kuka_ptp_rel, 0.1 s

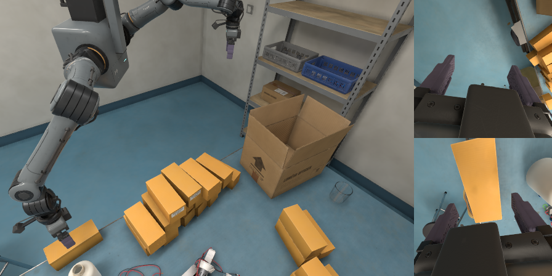R joints 118 60 114 100 40 6 65, 21 -673 136, 0 0 -100, 70 -71 0, 94. L joints 126 -4 -144 44 -84 64 123, 624 148 528, 0 0 -100, 0 -100 0, 94. Torso joints 496. Base. Camera 510 -1045 969, 2 75 -66, 100 2 5

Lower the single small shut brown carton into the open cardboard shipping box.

R: PTP_REL {A1 -0.64, A2 1.36, A3 2.15, A4 -0.98, A5 -1.64, A6 -0.25, A7 -0.29}
L: PTP_REL {A1 -0.01, A2 -0.08, A3 -0.12, A4 -0.09, A5 0.04, A6 0.13, A7 -0.01}
